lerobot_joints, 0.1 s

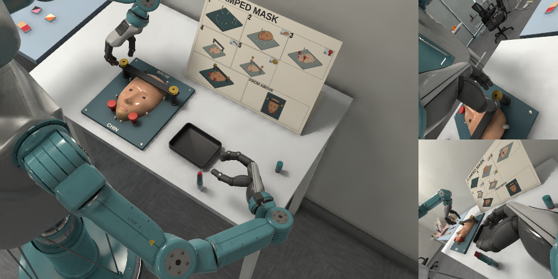R joints 16 49 -8 62 131 -87 -11, 399 -341 100, -36 93 -12, 93 34 -14, 40, tips 15 19 125, 24 74 126, 6 74 125. L joints 87 15 -97 63 110 -108 -140, 448 136 99, 0 0 -100, 98 -19 0, 35, tips 15 -22 124, 24 -72 125, 7 -72 126. Torso joints 350. Base. Camera -46 -733 1154, 38 38 -84, 72 -69 2
{"right_j1.pos": 16.2, "right_j2.pos": 48.8, "right_j3.pos": -8.3, "right_j4.pos": 62.2, "right_j5.pos": 131.1, "right_j6.pos": -87.2, "right_j7.pos": -11.1, "right_grip.pos": 42, "right_thumb_x.pos": 15.2, "right_thumb_y.pos": 19.3, "right_thumb_z.pos": 124.7, "right_index_x.pos": 23.7, "right_index_y.pos": 74.4, "right_index_z.pos": 125.7, "right_middle_x.pos": 6.2, "right_middle_y.pos": 73.9, "right_middle_z.pos": 125.5, "left_j1.pos": 86.9, "left_j2.pos": 14.7, "left_j3.pos": -96.6, "left_j4.pos": 63.3, "left_j5.pos": 109.5, "left_j6.pos": -107.7, "left_j7.pos": -140.2, "left_grip.pos": 37, "left_thumb_x.pos": 15.1, "left_thumb_y.pos": -21.7, "left_thumb_z.pos": 124.1, "left_index_x.pos": 23.6, "left_index_y.pos": -71.8, "left_index_z.pos": 125.1, "left_middle_x.pos": 6.5, "left_middle_y.pos": -72.4, "left_middle_z.pos": 125.7, "t1.pos": 349.8, "forward.pos": 0.0, "left.pos": 0.0, "turn_left.pos": 0.0}

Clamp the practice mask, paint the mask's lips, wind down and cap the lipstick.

{"right_j1.pos": 10.5, "right_j2.pos": 45.9, "right_j3.pos": -1.7, "right_j4.pos": 58.2, "right_j5.pos": 135.4, "right_j6.pos": -86.6, "right_j7.pos": -20.7, "right_grip.pos": 41, "right_thumb_x.pos": 15.4, "right_thumb_y.pos": 19.2, "right_thumb_z.pos": 124.7, "right_index_x.pos": 23.7, "right_index_y.pos": 74.4, "right_index_z.pos": 125.6, "right_middle_x.pos": 6.2, "right_middle_y.pos": 73.9, "right_middle_z.pos": 125.4, "left_j1.pos": 86.9, "left_j2.pos": 14.7, "left_j3.pos": -96.7, "left_j4.pos": 63.2, "left_j5.pos": 109.5, "left_j6.pos": -107.7, "left_j7.pos": -140.2, "left_grip.pos": 37, "left_thumb_x.pos": 14.9, "left_thumb_y.pos": -21.6, "left_thumb_z.pos": 124.1, "left_index_x.pos": 23.5, "left_index_y.pos": -71.7, "left_index_z.pos": 125.1, "left_middle_x.pos": 6.5, "left_middle_y.pos": -72.3, "left_middle_z.pos": 125.8, "t1.pos": 349.8, "forward.pos": -0.1, "left.pos": 0.1, "turn_left.pos": 0.0}
